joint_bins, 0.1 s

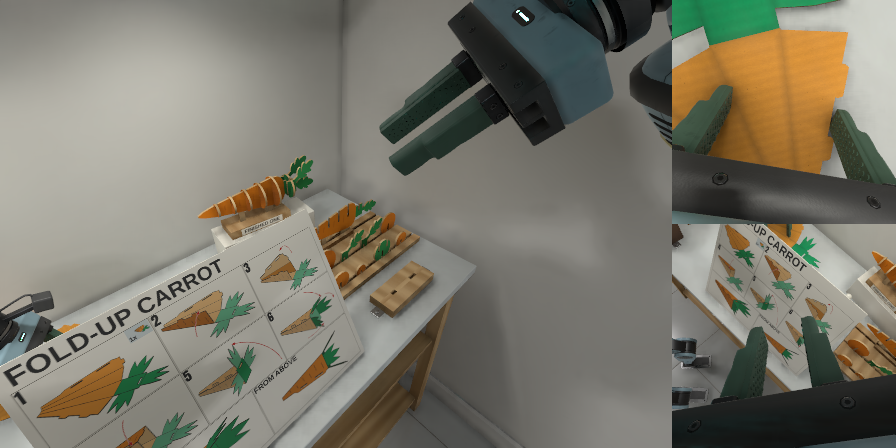R joints 109 26 -38 104 -79 93 -25, 445 -45 1248, 10 72 -68, 94 15 29, 30. L joints 79 72 -74 77 -72 63 -72, 484 491 797, 14 -37 -92, -92 -40 2, 83. Torso joints 426. Base. Camera 188 1 1351, 81 3 -59, 4 -100 0

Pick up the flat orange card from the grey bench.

128 128 128 128 128 128 128 69 130 124 128 120 130 137 127 182 128 128 128 128
